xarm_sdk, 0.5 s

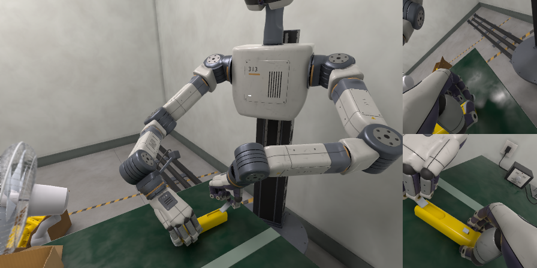R 611 -64 24, -22 14 -97, 34 94 6, 28, tips 14 23 124, 21 67 126, 4 65 125, -13 65 122, -28 65 109. L 492 4 47, 0 -1 -100, 53 85 0, 0, tips 17 -37 106, 19 -56 107, 6 -44 74, -10 -40 66, -22 -39 59. Base. Camera 1024 221 515, -80 -45 -39, -47 88 -5
right.set_servo_cartesian([611.0, -64.0, 24.3, 176.7, -14.8, 160.8])
right.set_gripper_position(247)
right.move_thumb(14.0, 23.4, 124.3)
right.move_index(21.0, 67.3, 125.6)
right.move_middle(4.1, 65.2, 125.2)
right.move_ring(-12.6, 65.1, 121.6)
right.move_little(-28.2, 65.1, 109.3)
left.set_servo_cartesian([492.4, 4.4, 47.2, -179.8, 0.1, 147.7])
left.set_gripper_position(0)
left.move_thumb(17.4, -36.9, 106.3)
left.move_index(18.7, -56.0, 106.6)
left.move_middle(6.5, -43.5, 74.2)
left.move_ring(-9.7, -40.4, 65.7)
left.move_little(-21.5, -39.2, 59.3)
base.move(0.0, 0.0, 0.0)

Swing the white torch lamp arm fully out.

right.set_servo_cartesian([611.5, -64.2, 23.4, 176.7, -14.7, 160.8])
right.set_gripper_position(294)
right.move_thumb(13.7, 19.5, 124.7)
right.move_index(21.4, 70.4, 125.6)
right.move_middle(4.3, 69.2, 125.6)
right.move_ring(-12.6, 69.1, 121.7)
right.move_little(-28.5, 68.7, 109.4)
left.set_servo_cartesian([491.9, 6.3, 66.6, -179.8, 0.0, 147.6])
left.move_thumb(17.1, -37.0, 106.1)
left.move_index(17.8, -58.0, 109.5)
left.move_middle(6.4, -43.5, 73.8)
left.move_ring(-9.8, -40.4, 65.4)
left.move_little(-20.9, -39.2, 58.5)
base.move(-0.1, -0.2, 0.0)
